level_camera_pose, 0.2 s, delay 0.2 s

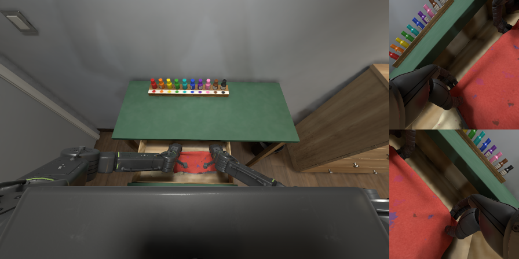R 102 782 254, 0 100 0, -13 0 99, 22, tips 13 22 104, 20 57 105, 5 57 105, -8 34 55, -18 33 50. L -90 776 256, 0 100 0, -17 0 -99, 23, tips 12 -22 104, 20 -57 105, 6 -57 105, -8 -34 55, -18 -33 50. Base. Head 0 62. Camera 1492, 0 88 47, 100 0 0
R525696313500600500487500599022t500500500i500500500m500500500r500500500l500500500 L477694314500600500483500401023t500500500i500500500m500500500r500500500l500500500 B500500500 E500500

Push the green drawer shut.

R525694313500600500487500599027t500498500i500501500m500501500 L477692314500600500483500401026t500502500i500499500m500499500
